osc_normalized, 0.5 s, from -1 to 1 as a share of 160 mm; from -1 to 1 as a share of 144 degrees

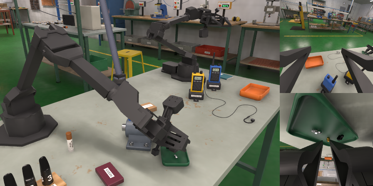R 512 -150 825, -1 69 -73, -99 -8 -7, 15. L 258 477 1121, 94 -23 -25, -21 -97 8, 66. Camera 878 -609 1250, -70 59 -39, 65 76 0

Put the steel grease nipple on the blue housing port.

[0.015, -0.007, 0.165, -0.154, -0.143, 0.157, 0.56, 0.000, 0.000, 0.000, 0.000, 0.000, 0.000, -1.00]
